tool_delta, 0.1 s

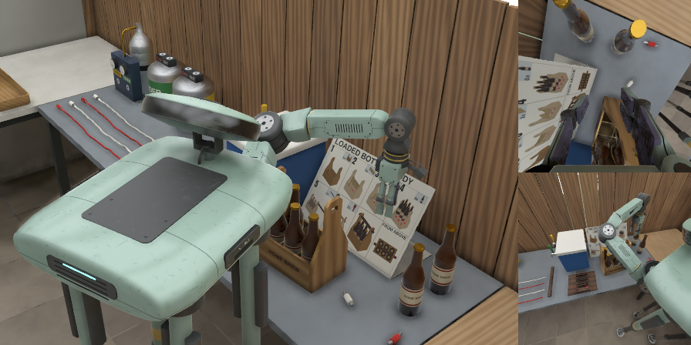R 357 976 1414, -1 100 0, -53 0 -85, 52. Base. Camera 1261, 0 53 85, 100 0 0

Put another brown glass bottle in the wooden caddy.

R547524490500500500500
